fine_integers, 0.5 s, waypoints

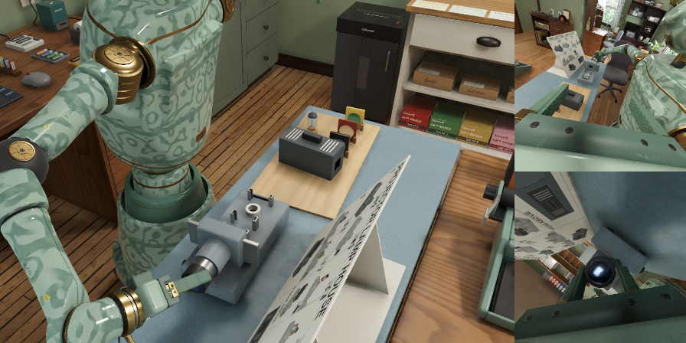R 422 -529 81, 42 86 -29, -63 5 -77, 48. L 368 193 356, -1 -95 -30, -100 0 3, 110. Base. Camera 724 -978 737, -30 73 -62, 93 36 -1
42193,-52873,8101,-15991,9637,1226,4832,36773,19325,35634,14457,-14074,10224,11000,0,0,0

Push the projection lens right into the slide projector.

42479,-50132,8218,-15971,9628,1243,3849,36771,19320,35632,14456,-14072,10228,11000,0,-18,-9
